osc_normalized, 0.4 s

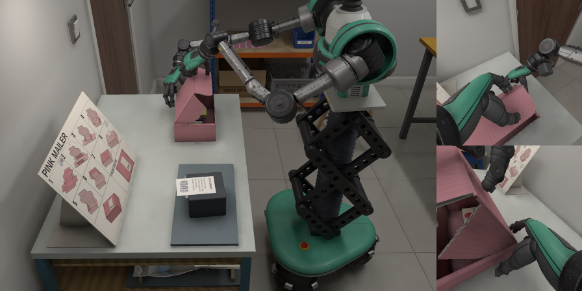R 627 -96 56, -27 28 -92, 69 72 2, 94, tips 14 -8 124, 23 101 125, 6 102 125, -10 40 66, -21 39 60. L 552 -51 199, -14 -40 -91, -98 17 8, 57, tips 16 -11 125, 24 -82 125, 6 -82 125, -10 -40 66, -21 -39 59. Base. Camera 480 1403 901, 0 -81 -58, -100 0 0

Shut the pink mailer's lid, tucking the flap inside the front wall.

[0.000, 0.000, 0.000, 0.000, 0.000, 0.000, -0.95, 0.000, 0.000, 0.000, 0.000, 0.000, 0.000, 0.000, 0.000, 0.000, 0.000, 0.000, 0.000, 0.000, 0.000, 0.000, -0.076, 0.000, -0.129, 0.110, -0.391, 0.018, -0.10, 0.000, 0.047, 0.003, 0.002, -0.004, 0.002, 0.000, -0.007, 0.009, 0.000, 0.000, 0.017, 0.000, 0.000, 0.014, 0.000, 0.000, 0.000]
